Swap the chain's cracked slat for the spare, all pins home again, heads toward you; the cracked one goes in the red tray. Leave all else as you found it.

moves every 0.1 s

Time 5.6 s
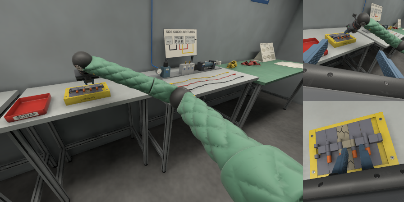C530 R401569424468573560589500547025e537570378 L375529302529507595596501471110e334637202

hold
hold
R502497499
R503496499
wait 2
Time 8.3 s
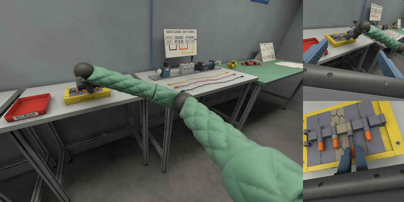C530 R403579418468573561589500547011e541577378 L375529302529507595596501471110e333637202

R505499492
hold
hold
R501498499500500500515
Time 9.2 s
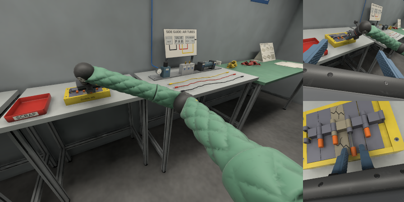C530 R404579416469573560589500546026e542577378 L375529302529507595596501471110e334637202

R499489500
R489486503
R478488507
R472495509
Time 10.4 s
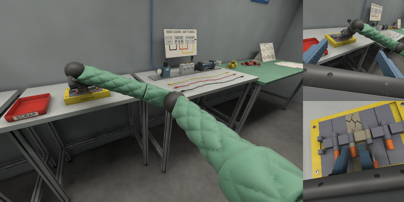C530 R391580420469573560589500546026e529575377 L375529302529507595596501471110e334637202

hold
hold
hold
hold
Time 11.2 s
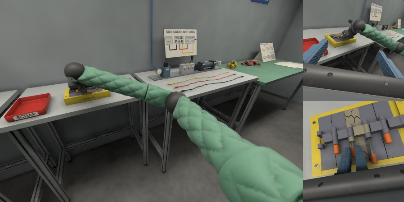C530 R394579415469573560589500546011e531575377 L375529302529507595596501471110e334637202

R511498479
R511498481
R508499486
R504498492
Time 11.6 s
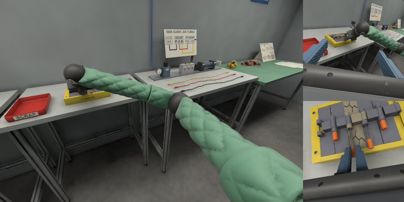C530 R397579409468573560589500546011e535577377 L375529302529507595596501471110e334637202

R499495495
R493491494
R483490489
R473490485
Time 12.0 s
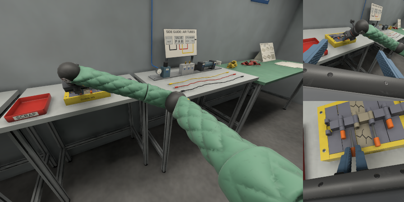C530 R393577406469573560589500547011e531575377 L375529303529507595596501471110e333637202

R469496483
R471503483
R480507488
R489507493
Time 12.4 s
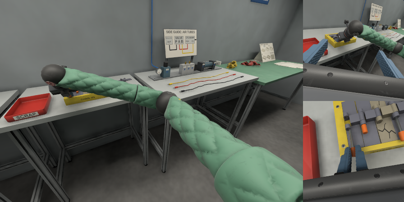C530 R382578400469573560589499546011e520574374 L375529303529507595596500471110e334637202

hold
hold
R501498499
hold
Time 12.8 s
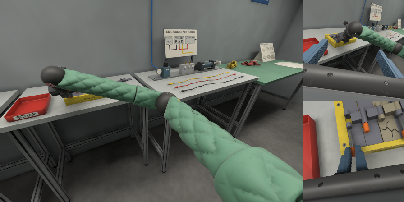C530 R381579399469573560589500546011e519575374 L375529303529507595596501471110e334637202

hold
hold
R500498502500499501500
R499497504
R498497507
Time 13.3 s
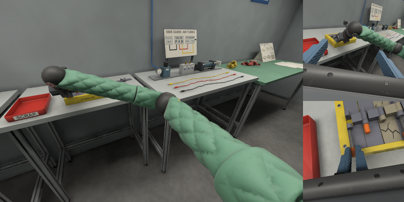C530 R380580400468573560588500547011e519575374 L375529303529507595596501471110e334637202

R497498508
R498498506
R499498503500499500514
hold
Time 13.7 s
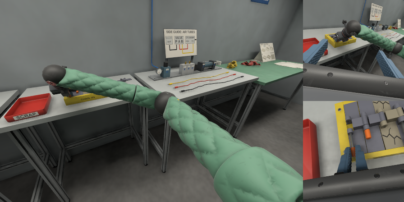C530 R379579403468573560588500548011e518574374 L375529303529507595596501471110e334637202

hold
hold
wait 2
R501493499
R501488500
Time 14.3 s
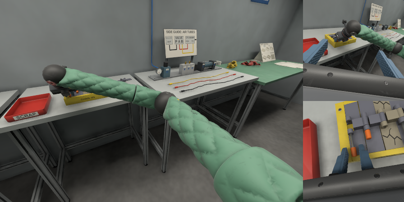C530 R379579403467573559588500548025e518574374 L375529303529507595596501471110e334637202

R502483501501497500500
R503482504501492500504
R504485507500487501500
R505491510500483501507
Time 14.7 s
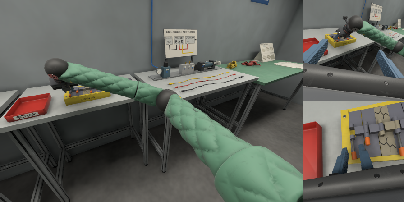C530 R379573405461573556582500557029e521571375 L375529303529507595596501471110e334637202

R505494511500481500500
R505493511500480500500
R505494510500480501500
R506496509500480501500
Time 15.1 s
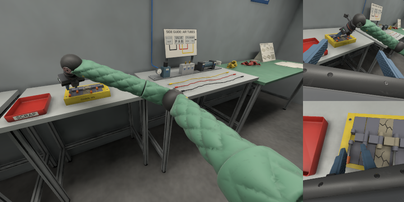C530 R380571410447573543563500578032e529572377 L375529303529507595596501471110e334637202

R506497510500481501500
R506497510500481500503
R506499510500481500500
R506499509500481501500
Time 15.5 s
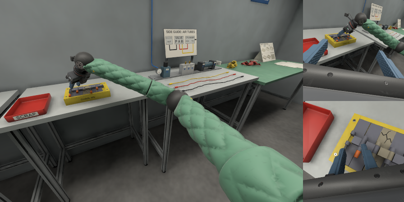C530 R383570414437573526539500592035e534574377 L375529302529507595596501471110e334637202

R506499508500481501500
R507499509500480501500
R507498509500480501500
R508499509500480500500
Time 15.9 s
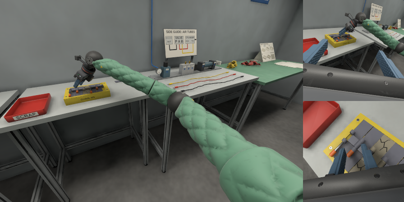C530 R385571418431572507511500599035e535576377 L375529302529507595596501471110e334637202

R508499509500480500500
R508499509500480501500
R508499509500480501500
R508499509500481500500
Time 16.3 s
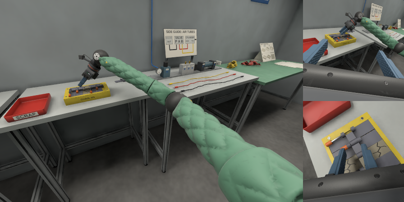C530 R388571422432572487482500598035e531576377 L375529302529507595596501471110e334637201

R508499509501481500500
R508498508500481500500
R508498507500485500500
R505498504500490501500
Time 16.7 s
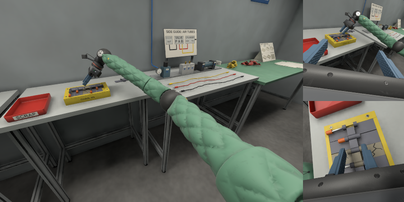C530 R390571426437572470457500590035e524572376 L375529302529507595596501471110e334637201

R504499502
R503498500500498500500
hold
hold
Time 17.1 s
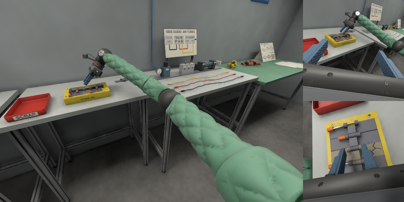C530 R391571427438571467453500588035e523571375 L375529302529507595596501471110e334637201

R500503499
R500508499
R501513499501501500500
R501514499
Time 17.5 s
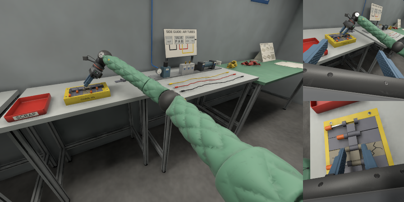C530 R391575427438572467453500588035e524574375 L375529302529507595596501471110e334637201

R501511499
R502508499
R502505500
hold
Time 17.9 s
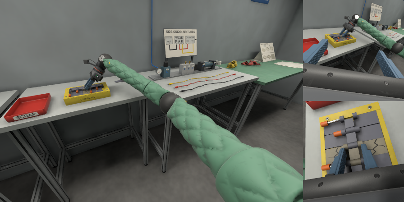C530 R391579427438572468453499588035e525576375 L375529302529507595596501471110e334637201

hold
R501498499500500500465
hold
hold
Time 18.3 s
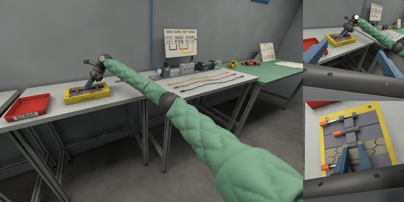C530 R391579427438572468453500588021e524576375 L375529302529507595596501471110e334637201

hold
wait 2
R502495499
R502490499
R501484499
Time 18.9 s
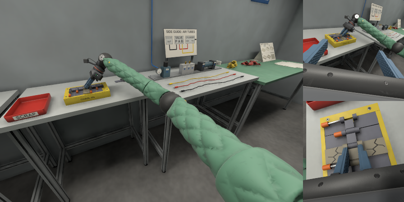C530 R391577427438572468453500588020e524575375 L375529302529507595596501471110e334637201

R501480499
R501478498
R498478497
R488482490500502500500
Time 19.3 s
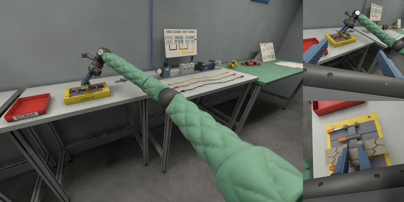C530 R390569426438572468454500589020e523570375 L375529302529507595596501471110e334637201

R476487482500504500500
R465493474500507500500
R458496470500508500500e471502491
R455497468500508500500e468502489
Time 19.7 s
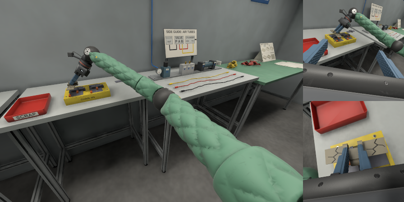C530 R374567415436572474462500593020e516569374 L375529302529507595596501471110e334637201

R455497467500508501500e468501489
R454500466500509501500e469501488
R456503468500509500500e468502486
R457507469500508500500e468502485
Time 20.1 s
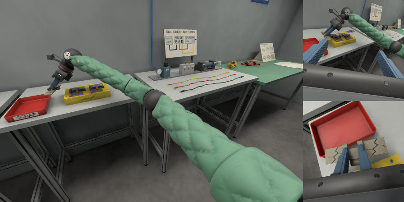C530 R355569402433572482474500597020e505570370 L375530302529507595596501471110e334637202

R457511469500508501500e466503485
R459513470501508501500e467502485
R459513470501508500500e464502482
R467509476500507500500
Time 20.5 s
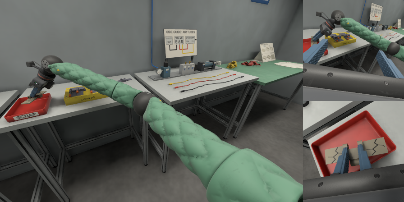C530 R337575389432572490485500599020e494570364 L375530302529507595596501471110e334637202

R478506483500505501500
R491502492
R499499496
hold
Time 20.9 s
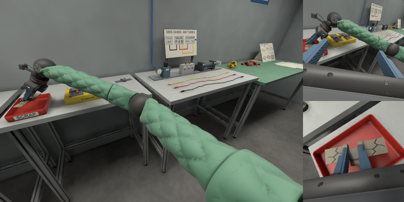C530 R333576386431572492488500599020e490571362 L375530303529507595596501471110e334637202

hold
R500502499
R499508499
R499516499500499500500
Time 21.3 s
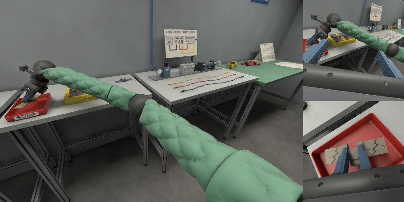C530 R332578386431572492488500599020e489572362 L375530303529507595596501471110e334637202

R499521498
R499520498
R500515499501500500500
R501508499
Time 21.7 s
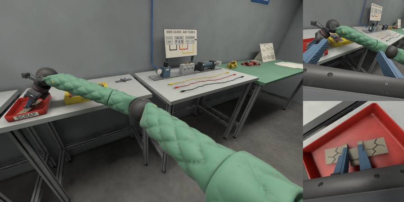C530 R331587386431572492487499599020e489576361 L375530303529507595596501471110e334637202

R501502499
hold
R501498499500500500515
R502498500500500500514
hold
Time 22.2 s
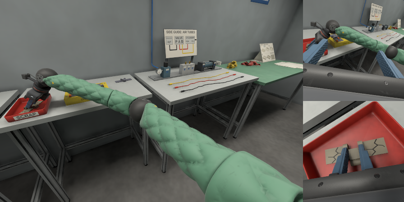C530 R331588386431572492487499599035e489576361 L375530303529507595596501471110e334637202

hold
R501498499
hold
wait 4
R502490499
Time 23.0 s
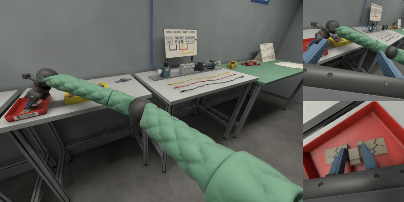C530 R331588386431572492487499599034e489576361 L375530303529507595596501471110e334637202

R502481500
R504470503500501500500
R509464507500502500504
R520466519500506500500
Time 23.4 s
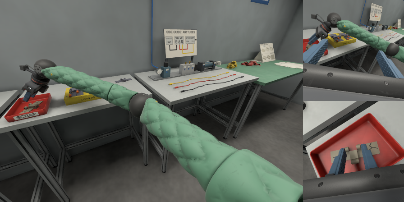C530 R334576388431572493490499599034e490570362 L375530303529507595596501471110e334637202

R530474530500509500507
R536480537500511501500
R539484541500512501500
R540489541500512500500e524499511
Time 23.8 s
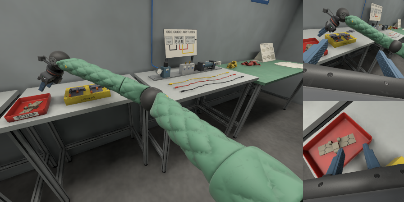C530 R348569405430572505506499600041e502566368 L375530303529507595596501471110e334637202

R540494542500512500500e523501510
R541497543500512500500e524503509
R542498543500513500500
R543498543500513500500
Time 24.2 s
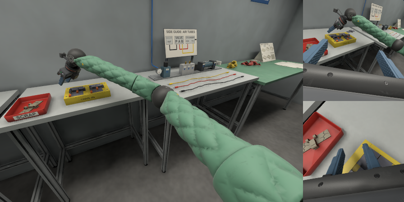C530 R365568423433572517524500597041e515566373 L375529302529507595596501471110e334637202

R543498543500513500500
R542498543500513500500
R542498543500513500500
R542498543500512500500
